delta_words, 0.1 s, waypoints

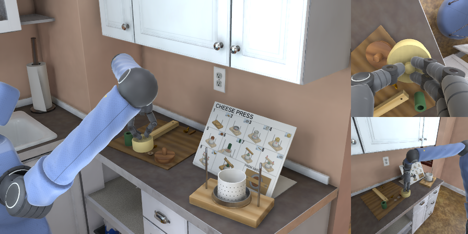R -173 752 1617, 0 100 7, -99 1 -16, 8, tips 0 -19 176, 15 11 177, -15 11 178. Base. Camera 1826, -1 39 92, 100 3 0

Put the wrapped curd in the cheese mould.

R right 4 down 1 tipaway 0 close 8t500521491i500484492m500481491 B547488439
